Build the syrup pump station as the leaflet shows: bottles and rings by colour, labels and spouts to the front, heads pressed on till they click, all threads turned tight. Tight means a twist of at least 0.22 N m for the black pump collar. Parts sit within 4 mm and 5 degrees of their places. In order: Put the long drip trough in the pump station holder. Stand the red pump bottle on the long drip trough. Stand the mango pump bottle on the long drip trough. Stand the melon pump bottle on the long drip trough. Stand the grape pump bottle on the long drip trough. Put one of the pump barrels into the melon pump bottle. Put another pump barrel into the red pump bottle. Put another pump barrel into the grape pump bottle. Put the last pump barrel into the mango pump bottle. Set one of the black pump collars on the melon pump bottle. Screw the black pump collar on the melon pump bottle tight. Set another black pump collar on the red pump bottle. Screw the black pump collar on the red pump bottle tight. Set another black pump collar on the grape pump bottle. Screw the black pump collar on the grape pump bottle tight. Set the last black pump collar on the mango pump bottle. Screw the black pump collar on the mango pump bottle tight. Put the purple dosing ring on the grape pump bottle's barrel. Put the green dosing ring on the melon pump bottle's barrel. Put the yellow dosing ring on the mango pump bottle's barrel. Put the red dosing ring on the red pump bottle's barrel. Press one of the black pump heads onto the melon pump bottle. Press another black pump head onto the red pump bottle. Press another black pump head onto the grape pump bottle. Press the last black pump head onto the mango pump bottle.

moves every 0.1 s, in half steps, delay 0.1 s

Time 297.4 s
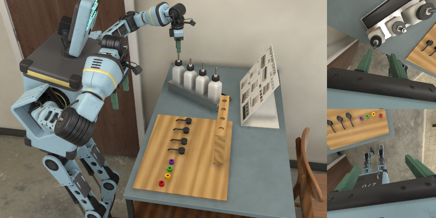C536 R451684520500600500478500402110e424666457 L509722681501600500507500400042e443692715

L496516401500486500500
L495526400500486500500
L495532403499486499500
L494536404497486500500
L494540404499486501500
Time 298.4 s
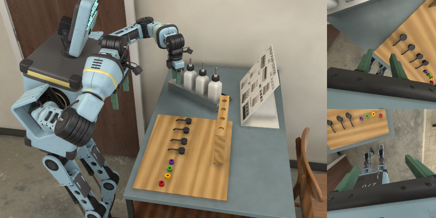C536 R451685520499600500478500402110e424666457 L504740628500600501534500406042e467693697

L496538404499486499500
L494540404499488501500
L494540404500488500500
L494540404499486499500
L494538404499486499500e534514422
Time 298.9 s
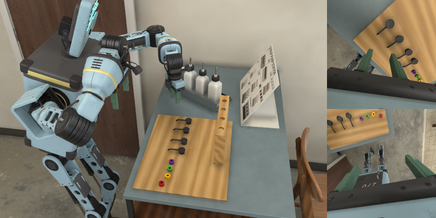C536 R451685520500600500478500402110e425666457 L502751601500600501546501411042e480697678

L492540405500486500500e529514418
L495538405499488499500e525518414
L492540405497488500500e519522414
L492540405497486500500
L495540405500486500500
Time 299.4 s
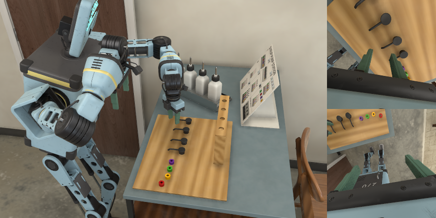C536 R451685520500600500478500402110e424666457 L500762575500600500557500418042e488702654

L494540404500488500500
L494540404499488499500
L494540407499488499500
L494538410499488499500
L493536414500488500500
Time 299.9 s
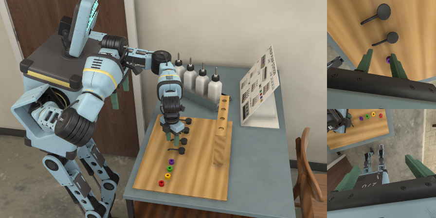C536 R451685520500600500478500402110e424666457 L497773549500600500567500426042e487708627

L496528434500490500500
L498518458499494499500
L501508482
hold
hold
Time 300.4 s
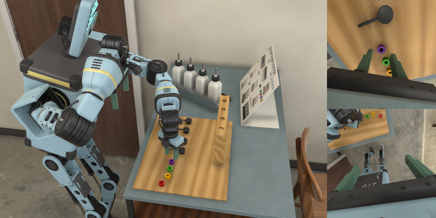C536 R451684520500600500478500402110e424666457 L496778536500600500572500430042e482712611

hold
L500510500e511516502
Re503502500 L497522500500498500500
L499536501
L504530498
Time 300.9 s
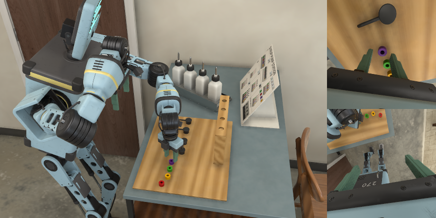C536 R451685520499600500478500402110e425668457 L496782536500600500572500431042e483716612

L496540502
L499526499
L501512499
hold
hold
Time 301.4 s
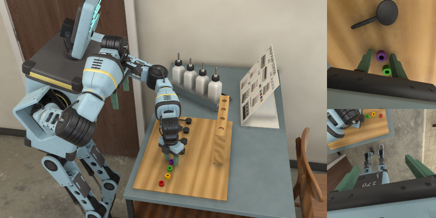C536 R451685520500600500478500402110e425667457 L496788536500600500572500431042e482719611

L499500501500500500478
hold
L500500500
L500500500500500500495
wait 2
L500484500
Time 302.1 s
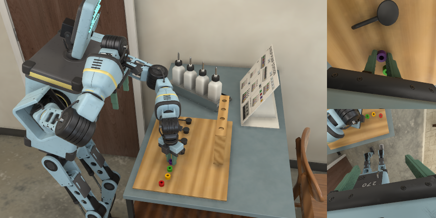C536 R451685520500600500478500402110e425667457 L496788536500600500572500431023e482719611

L500466503
L505452521
L510448545
L515448569
L517452584
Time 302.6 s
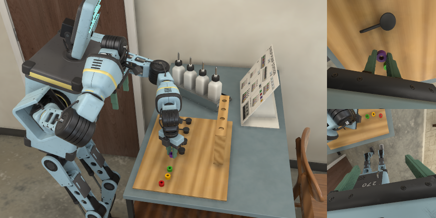C536 R451685520500600500478500402110e425667457 L497779541501600500572499431023e485714617

L519456591
L519458591
L518458593
L518456593
L519456591
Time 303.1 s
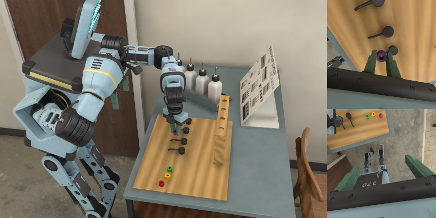C536 R451685520500600500478500402110e425667457 L502767565500600500572499431023e489707642

L519456591
L519456591
L518456590
L519458591
L519458594
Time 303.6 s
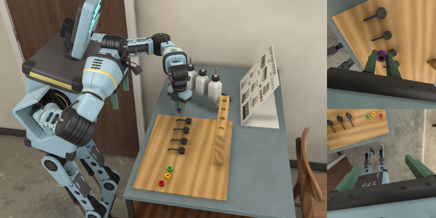C536 R451685520500600500478500402110e425667457 L508754590500600500572500431023e486701665

L518460593
L519458591e467478565
L519458591e465478558
L516458591e464484554
L518454590e464484551
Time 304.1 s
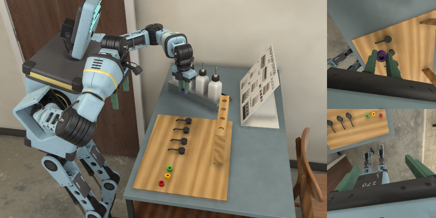C536 R451685520500600500478500402110e425667457 L514743616500600500572500431023e478696684

L516458591e466490545
L519456591e466488539
L519456591
L518460593
L519466594
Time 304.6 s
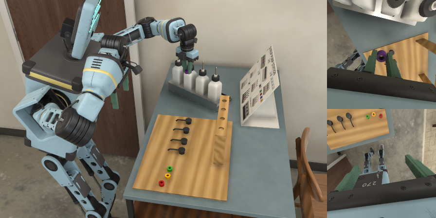C536 R451684520500600500478500402110e425666457 L520730641500600499572499431023e468692697

L521470595
L522476597
L521486595
L519496588
L514508565
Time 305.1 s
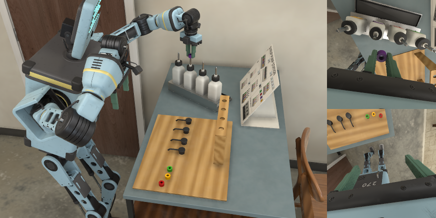C536 R451685520500600500478500402110e425667457 L526723667500600499572500431023e461692703

L508516535
L505514513
hold
hold
hold
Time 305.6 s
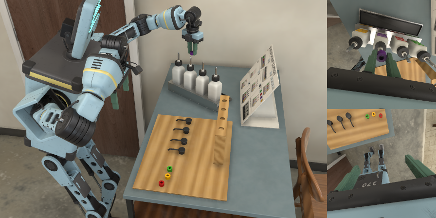C536 R451685520500600500478500402110e425667457 L528725677500600500572500431023e460693705

L491500489
L482502481
L487506485
L496510496
L500516500
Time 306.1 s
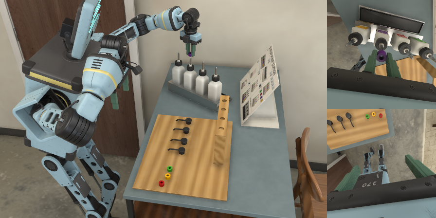C536 R451684520500600500478500402110e425667457 L526726674500600500572500431023e458693706

L500520500
L500522500
L500524500
L500534500e496502504
L500544500
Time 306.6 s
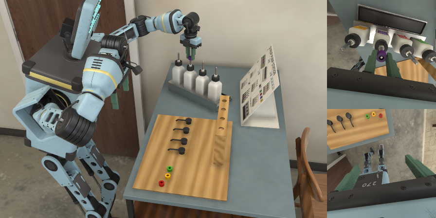C536 R451685520500600500478500402110e425667457 L526732674500600500572500431023e458695706

L500538500
L500524500
L500512500
hold
hold
